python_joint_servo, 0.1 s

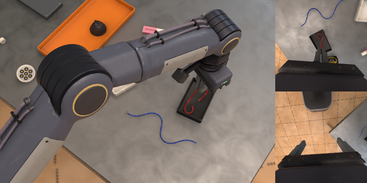R joints -38 36 -2 80 -15 76 42, 444 26 1040, 0 0 -100, 0 100 0, 110. L joints 19 51 -8 50 -13 72 -1, 585 463 889, 0 0 -100, -34 94 0, 2. Torso joints 489. Camera 352 71 1717, 8 44 -89, 98 -21 -1
right.servo_j([-0.671, 0.635, -0.035, 1.401, -0.266, 1.328, 0.732])
right.gripper.move(0.110)
left.servo_j([0.340, 0.884, -0.132, 0.871, -0.230, 1.256, -0.011])
left.gripper.move(0.002)
torso.move(0.489)

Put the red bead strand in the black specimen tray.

left.servo_j([0.369, 0.947, -0.131, 0.829, -0.226, 1.226, -0.027])
left.gripper.move(0.000)
